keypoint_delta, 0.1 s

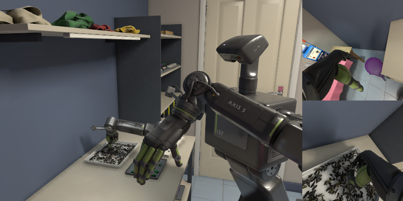R -266 638 1350, 0 100 0, -16 0 99, 4, tips 18 33 106, 19 60 108, 7 43 74, -10 40 66, -21 39 59. L 17 300 512, 0 100 0, 88 0 48, 96, tips 15 12 123, 21 -106 124, 4 -106 125, -13 -107 122, -28 -104 102. Base. Camera 662, 0 24 97, 100 1 0

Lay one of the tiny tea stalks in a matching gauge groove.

R496503499501500495499500504t500500500i500500499m500500500r500500500l500500499 L500500500499501500499501500 B500500500
